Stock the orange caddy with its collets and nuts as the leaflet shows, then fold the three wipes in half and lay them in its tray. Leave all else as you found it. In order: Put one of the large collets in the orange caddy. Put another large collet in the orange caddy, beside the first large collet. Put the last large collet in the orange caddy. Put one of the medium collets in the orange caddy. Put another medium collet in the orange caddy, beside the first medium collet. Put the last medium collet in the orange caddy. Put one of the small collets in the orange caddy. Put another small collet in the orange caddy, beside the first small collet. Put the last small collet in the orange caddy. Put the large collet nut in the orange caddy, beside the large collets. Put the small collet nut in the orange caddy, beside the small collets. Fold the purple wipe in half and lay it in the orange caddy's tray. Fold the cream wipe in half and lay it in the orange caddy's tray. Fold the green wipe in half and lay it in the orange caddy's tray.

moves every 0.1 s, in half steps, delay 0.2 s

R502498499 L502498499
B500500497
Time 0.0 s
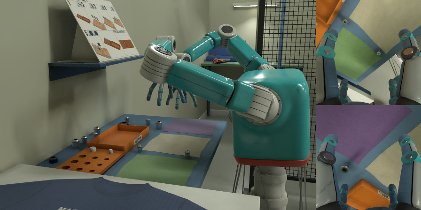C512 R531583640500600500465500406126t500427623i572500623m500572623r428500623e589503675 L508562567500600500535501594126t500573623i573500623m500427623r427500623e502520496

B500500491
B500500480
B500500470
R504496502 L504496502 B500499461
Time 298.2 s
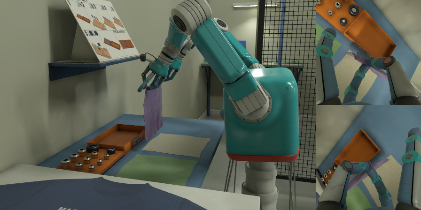C512 R506550625446582518578557473000t500493620i585500617m500504619r425500622e576495674 L489551576446582518422443527000t500507621i575500622m500494620r425500622e526484498

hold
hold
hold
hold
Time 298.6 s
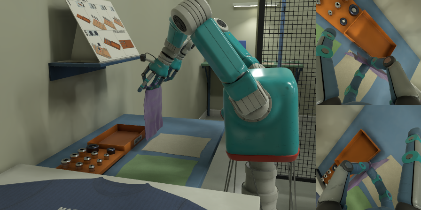C512 R506550625446582518578557473000t500493620i585500617m500504619r425500622e576495674 L489551576446582518422443527000t500507621i575500622m500494620r425500622e526484498

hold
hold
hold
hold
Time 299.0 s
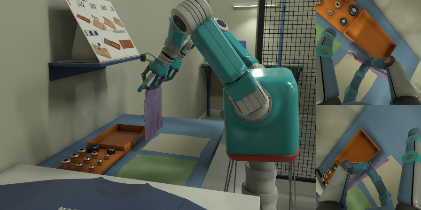C512 R506550625446582518578557473000t500493620i585500617m500504619r425500622e576495674 L489551576446582518422443527000t500507621i575500622m500494620r425500622e526484498

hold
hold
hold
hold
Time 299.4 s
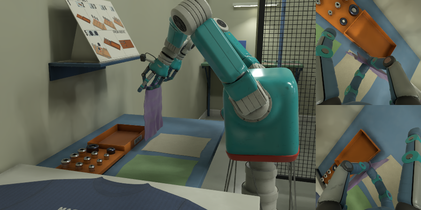C512 R506550625446582518578557473000t500493620i585500617m500504619r425500622e576495674 L489551576446582518422443527000t500507621i575500622m500494620r425500622e526484498

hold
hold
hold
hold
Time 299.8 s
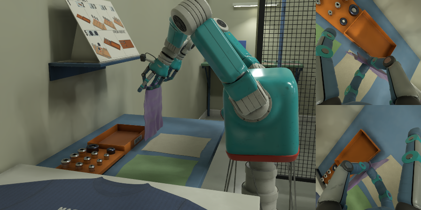C512 R506550625446582518578557473000t500493620i585500617m500504619r425500622e576495674 L489551576446582518422443527000t500507621i575500622m500494620r425500622e526484498

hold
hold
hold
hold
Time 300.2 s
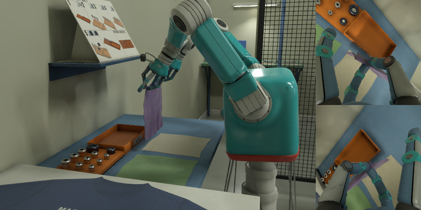C512 R506550625446582518578557473000t500493620i585500617m500504619r425500622e576495674 L489551576446582518422443527000t500507621i575500622m500494620r425500622e526484498

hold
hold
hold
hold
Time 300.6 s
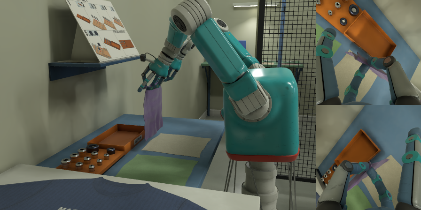C512 R506550625446582518578557473000t500493620i585500617m500504619r425500622e576495674 L489551576446582518422443527000t500507621i575500622m500494620r425500622e526484498

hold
R499496498 L499496498
R496496498501500502500 L497496499501500502500
R494498499502500503500 L494498499502500503500
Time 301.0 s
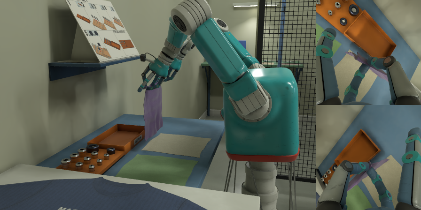C512 R506550625446582518578557473000t500493620i585500617m500504619r425500622e576495674 L489551576446582518422443527000t500507621i575500622m500494620r425500622e526484498

R491496501500500504500 L492498498500500504500
R488496500500498504500 L487496499500500504500
R486496497500498504500 L486496500500498504500
R483496496502500506500 L483496499502498506500
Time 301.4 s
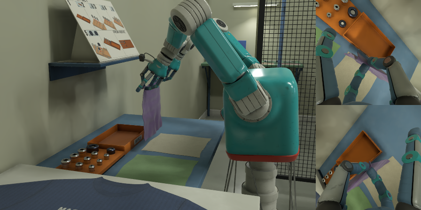C512 R504550625444580518576559474000t500493620i585500617m500504619r425500622e575495674 L487551575444581519424441526000t500507621i575500622m500494620r425500622e526484497

R482496497503500505500 L482496497502500506500
R480496498503500505500 L479496497503500505500
R476496499502500506500 L477496498503500505500
R476496499502498506500 L476494499502498506500
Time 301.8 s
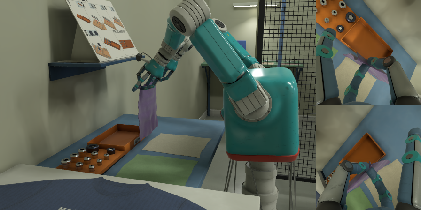C512 R500550625441578519574562475000t500493620i585500617m500504619r425500622e574495672 L483550575441578519426438525000t500507621i575500622m500494620r425500622e525485498

R477496498502498506500 L476494499502498506500
R477494498502500506500 L475494497502500506500
R475494497502500506500 L475494497502500506500
R475496497502500506500 L475496497502500506500
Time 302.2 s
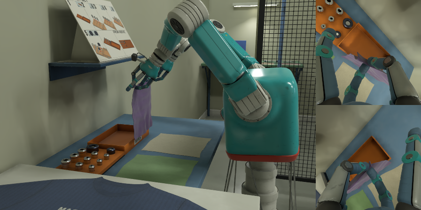C512 R495549625438576520572565476000t500493620i585500617m500505619r425500622e571497671 L477550575438576520428434523000t500507621i575500622m500494620r425500622e524486497

R477498498502500506500 L476496499503500505500
R476496499503498505500 L475494497503498505500
R477496498502498503500 L476496496e498502504
R477500498500500504500 L477500498500500504500
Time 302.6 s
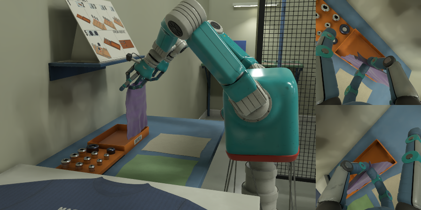C512 R489549624434573521569569477000t500493620i585500617m500505619r425500622e569498669 L471549575435573521431431522000t500507621i575500622m500494620r425500622e522487497

R480508498 L481506500
R485514498 L485514498
R490518499e491504494 L490518499
R497518499 L497520499
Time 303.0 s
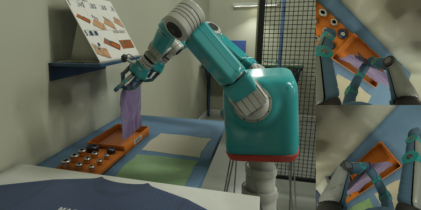C512 R483551624433571521568570478000t500493620i585500617m500505619r425500622e565500667 L466551574433571521432430522000t500507621i575500622m500494620r425500622e520489498

R502516499 L502520499
R502518499 L502516499
R502516499 L502514499
R502512499 L502510499
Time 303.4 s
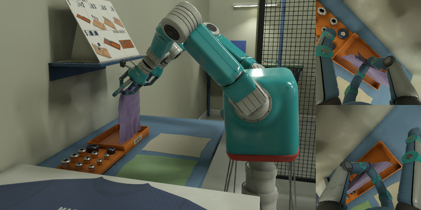C512 R482555624433571521568570478000t500493620i585500617m500505619r425500622e564500667 L465555574433571521432430522000t500507621i575500622m500494620r425500622e519490498

R502508499 L502508499
R502506499 L502506499
L502504499
R502500499
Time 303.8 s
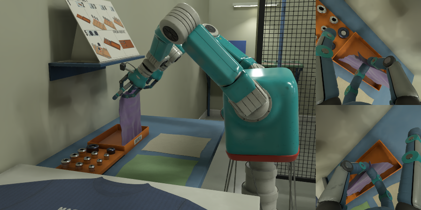C512 R482558624433571521568570478000t500493620i585500617m500505619r425500622e563502667 L465558574433571521432430522000t500507621i575500622m500494620r425500622e518491499

hold
hold
hold
L500498500
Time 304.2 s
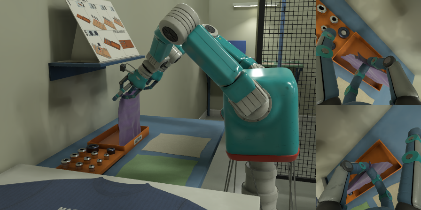C512 R482559624433571521568570478000t500493620i585500617m500505619r425500622e563502667 L465559574433571521432430522000t500507621i575500622m500494620r425500622e518491499

R502498499 L500500500
R498502501 L500502500
R497506502 L498506501
R497508502 L497508502
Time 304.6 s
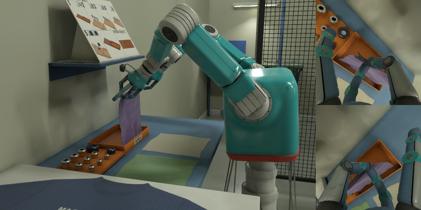C512 R482559624433571521568570478000t500493620i585500617m500505619r425500622e562502667 L465559574433571521432430522000t500507621i575500622m500494620r425500622e517491500

R494510502 L494510502
R490514504 L490512504
R489516505 L488514503
R488514503 L486514504
